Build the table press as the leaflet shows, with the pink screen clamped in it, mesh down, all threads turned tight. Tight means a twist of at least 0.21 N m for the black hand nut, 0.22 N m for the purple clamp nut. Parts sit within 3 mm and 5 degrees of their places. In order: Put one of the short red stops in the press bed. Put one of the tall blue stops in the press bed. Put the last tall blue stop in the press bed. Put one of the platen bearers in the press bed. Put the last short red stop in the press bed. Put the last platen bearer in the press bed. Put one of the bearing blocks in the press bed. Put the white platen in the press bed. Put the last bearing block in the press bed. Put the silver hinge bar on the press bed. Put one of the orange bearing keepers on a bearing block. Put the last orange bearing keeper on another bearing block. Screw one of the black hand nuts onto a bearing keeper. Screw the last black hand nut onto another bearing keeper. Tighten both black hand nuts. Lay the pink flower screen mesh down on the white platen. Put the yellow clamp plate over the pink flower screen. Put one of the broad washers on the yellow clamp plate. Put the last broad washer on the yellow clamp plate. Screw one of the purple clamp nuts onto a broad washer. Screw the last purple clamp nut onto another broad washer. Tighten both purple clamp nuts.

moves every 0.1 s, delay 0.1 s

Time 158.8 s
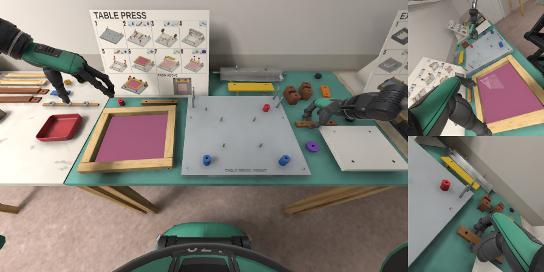C555 R599607339501600500492500600016t516533623i523564625m506564624r490541558l479540553e622507251 L419572333500600500403500474096t515512623i524395624m506394625r490460566l479461560e383555255 E500546

R494485498499495500500t502522491m499489495r500501498
R489473496500491500500t501521492i499488496m499489496e482465503
R482475494500485500500m499490496r500501499e496484490
R474485490500479500500t501520493i499489497r500502499e516517478
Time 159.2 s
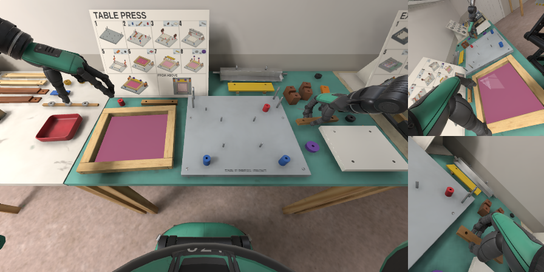C555 R595599337501600500480500598016t516533623i524564625m506564625r490542556l478541551e619498250 L419572333500600500403500474096t515512623i524395624m506394625r490460566l479461560e383555254 E500546

R468492487500474500500t501519493
R466492487500471500500
R463492487499469500500t501518493m500491496
R462491487499468500500t501518494i499490497
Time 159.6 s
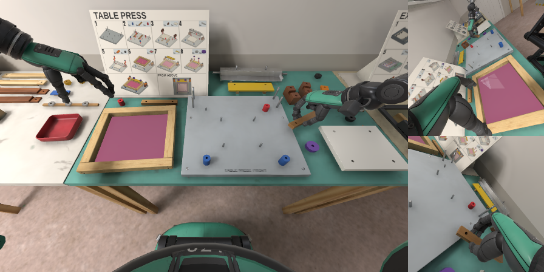C555 R581596332501600500443501582016t515532623i524564625m506564625r490543556l478541551e626512243 L419571333500600500403500474096t515512623i524395624m506394625r490460566l479461560e383555255 E500546

R463491486500468500500
R464492486500469501500t502518494
R464492485500469501500
R463492486500469500500
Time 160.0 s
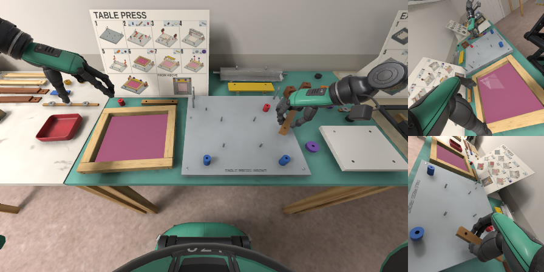C555 R565592326501600500413501549017t515532623i524563625m507564624r490543556l478541551e626515248 L419572333500600500403500474096t515512623i524395624m506394625r490460566l479461560e383555255 E500546

R463492486500469500500
R462493486499469500500
R468499488499473500500
R478510492499481500500
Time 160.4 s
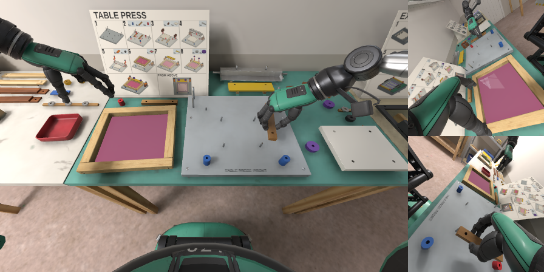C555 R550590320501600500400501508017t515532623i524563625m507564624r490543556l478541551e620512258 L419572333500600500403500474096t515512623i524395624m506394625r490460566l479461560e383555254 E500546

R488514495500490501500
R495509498500496501500
hold
hold
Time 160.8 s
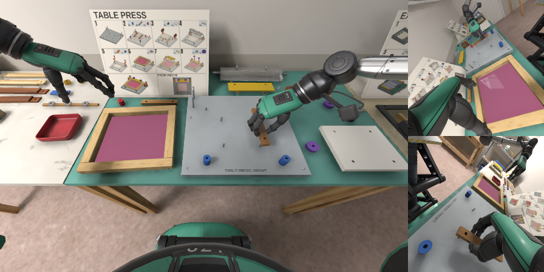C555 R547594319501600500400501499017t515532623i524563625m507564624r490543556l478541551e618512262 L419572333500600500403500474096t515512623i524395624m506394625r490460566l479461560e383555255 E500546

hold
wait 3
R501503499501501500500
R501507499501502500500
R501508499501502500500
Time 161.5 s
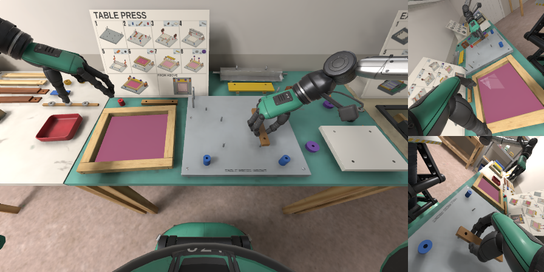C555 R547595319501600501400501500017t515532623i524563625m507564624r490543556l478541551e619513262 L419572333500600500403500474096t515512623i524395624m506394625r490460566l479461560e383555254 E500546

R500507500
R500506500500501500500
R500505500t503518494i498491497
hold
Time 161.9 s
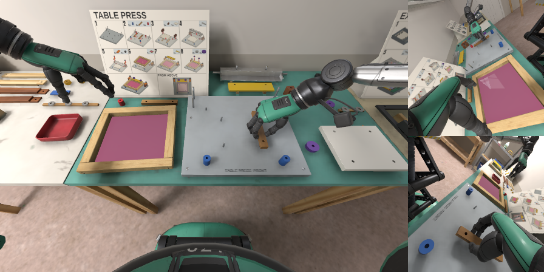C555 R547598319501600501400501502017t515532623i524563625m507564624r490543556l478541551e619514262 L419572333500600500403500474096t515512623i524395624m506394625r490460566l479461560e383555254 E500546

hold
hold
Rt503519494
hold
hold
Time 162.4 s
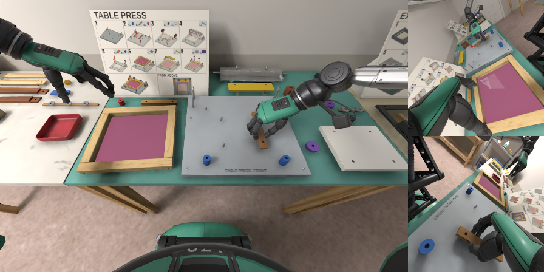C555 R547598319501600501400501502017t516532623i523563625m507564624r490543556l478541551e619514263 L419572333500600500403500474096t515512623i524395624m506394625r490460566l479461560e383555254 E500546

R500505500500500501500
R500510500500500502500
R501511500
R501508500
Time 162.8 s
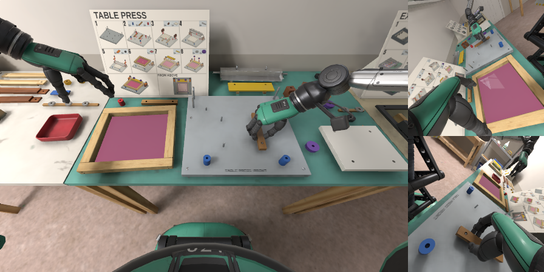C555 R547601319499600501400499502017t516532624i523563625m507564624r490543556l478541551e619516263 L419572333500600500403500474096t515512623i524395624m506394625r490460566l479461560e383555255 E500546

hold
Rt503517494m499492497
hold
R500501500
Rt502513496i499493498m499494498 Lt500497501i500506501m500503500
Rt501505499i500498500m500498500 Lt500492501i500511501m500508500
